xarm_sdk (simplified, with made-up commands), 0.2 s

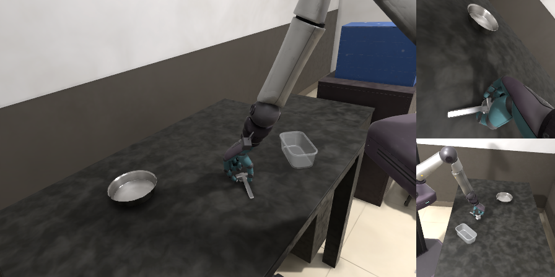R 300 432 19, -9 -17 -98, 46 86 -19, 23, tips 15 19 124, 15 71 125, 6 44 74, -10 40 66, -22 39 59. Camera -364 513 537, 88 1 -48, -4 -99 -9
arm.set_servo_cartesian([300.4, 431.9, 19.0, -168.8, 0.0, 151.8])
arm.set_gripper_position(204)
arm.move_thumb(14.9, 19.4, 124.2)
arm.move_index(15.2, 71.2, 124.9)
arm.move_middle(6.2, 43.6, 73.8)
arm.move_ring(-9.9, 39.9, 66.0)
arm.move_little(-21.6, 39.3, 59.2)

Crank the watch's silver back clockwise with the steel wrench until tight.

arm.set_servo_cartesian([299.5, 429.3, 13.9, -168.5, 0.0, 151.8])
arm.set_gripper_position(215)
arm.move_thumb(15.0, 20.9, 124.2)
arm.move_index(14.2, 76.7, 125.9)
arm.move_middle(6.1, 43.7, 74.0)
arm.move_ring(-10.0, 39.8, 66.0)
arm.move_little(-21.3, 39.2, 58.6)
